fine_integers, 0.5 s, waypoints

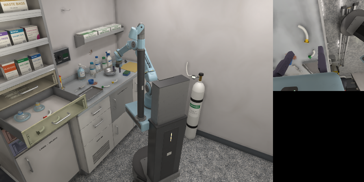R 631 67 1027, -1 0 -100, -86 -51 1, 72. Base. Camera -1087 747 1840, 77 -40 -50, -46 -89 -1
63102,6748,102673,27236,-15561,-95,7181,0,0,0

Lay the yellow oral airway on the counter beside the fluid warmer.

done
